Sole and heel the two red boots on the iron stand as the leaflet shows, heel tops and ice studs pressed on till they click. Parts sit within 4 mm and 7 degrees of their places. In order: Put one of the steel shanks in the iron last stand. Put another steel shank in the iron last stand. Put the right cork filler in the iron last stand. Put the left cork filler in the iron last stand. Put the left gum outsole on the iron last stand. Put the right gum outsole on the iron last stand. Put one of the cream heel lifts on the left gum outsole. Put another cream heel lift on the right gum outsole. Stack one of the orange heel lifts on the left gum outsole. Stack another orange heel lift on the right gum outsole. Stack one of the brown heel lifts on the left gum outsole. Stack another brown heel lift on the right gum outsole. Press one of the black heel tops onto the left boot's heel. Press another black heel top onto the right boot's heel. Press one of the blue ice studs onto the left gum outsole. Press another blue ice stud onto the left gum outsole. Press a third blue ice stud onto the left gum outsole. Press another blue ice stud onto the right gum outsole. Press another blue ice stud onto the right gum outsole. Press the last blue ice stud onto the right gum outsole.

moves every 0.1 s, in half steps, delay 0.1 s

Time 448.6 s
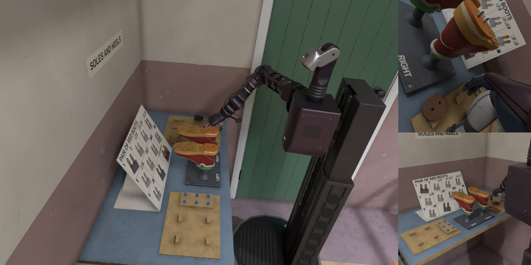C534 R534707559497596527404505473067t513500604i520579605m505579605r492534556l483533550e600639602

R503548500510528502500e467526484
R503538500507520502500e477522486
R501522499504510502500e489510494
hold
R503502497
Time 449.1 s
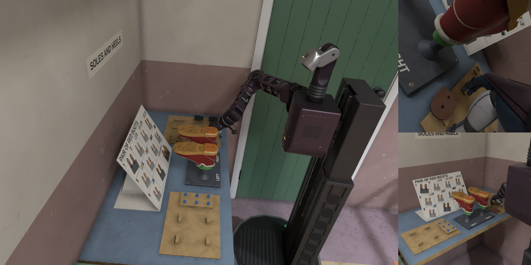C534 R534716560502594533400504492067t513500604i520579605m505579605r492534556l483533550e591645598

hold
R502504496
R500518489501500499500
R499532484501502499500
R499540487
R502538493
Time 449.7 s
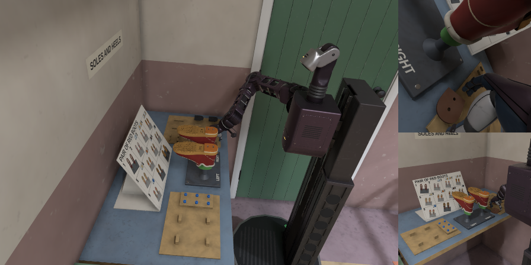C534 R534721558502594534400505493067t513500604i520579605m505579605r492534556l483533550e589647596

R502528496
R502516496
R502508496
hold
hold
